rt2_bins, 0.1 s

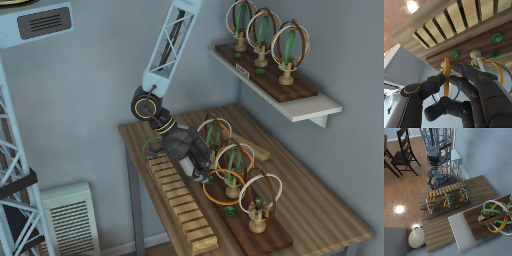R 346 -440 206, 36 -45 -82, 81 58 4, 5, tips 0 -17 176, 30 18 178, 0 11 177, -30 -25 119. Base. Camera -367 -1114 949, 60 61 -51, 71 -70 0

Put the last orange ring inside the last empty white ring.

0 135 126 130 124 125 119 255 128 128 128 128 128 128 128 128 128 128 128 128 128 128 128
